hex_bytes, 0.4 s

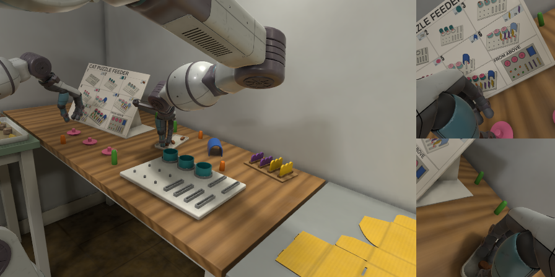R -147 448 1120, -1 100 3, 13 -3 99, 22, tips 22 37 154, 33 79 154, 9 79 154. L -553 393 1183, 0 100 1, -42 1 -91, 22, tips 21 -37 153, 34 -79 155, 9 -80 155. Base. Camera 473, 3 35 94, 100 -8 0

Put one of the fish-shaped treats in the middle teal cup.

7E57F98017FC7E97FFE9D7F983C7FE8007B98018007B9801800800800800800800D17800800800800800800800800800800800800
